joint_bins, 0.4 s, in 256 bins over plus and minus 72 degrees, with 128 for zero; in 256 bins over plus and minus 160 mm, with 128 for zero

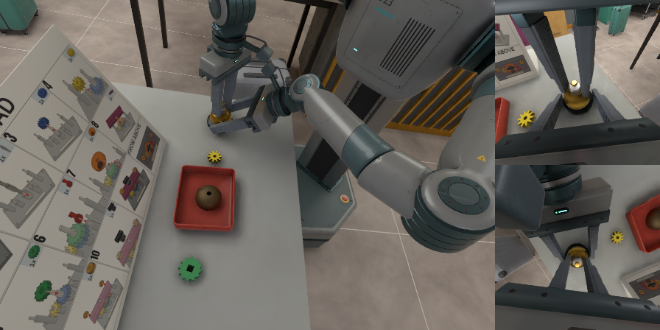R joints 114 44 -120 128 -84 70 161, 478 -216 63, 0 0 -100, 99 12 0, 33. L joints 81 9 -104 121 -152 55 -110, 477 -216 18, 34 -68 -65, -89 -45 0, 73. Torso joints 654. Base. Camera 856 138 553, -50 -30 -81, -69 71 16

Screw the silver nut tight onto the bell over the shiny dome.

126 129 130 128 127 130 65 65 128 128 128 128 128 128 128 125 129 128 128 128
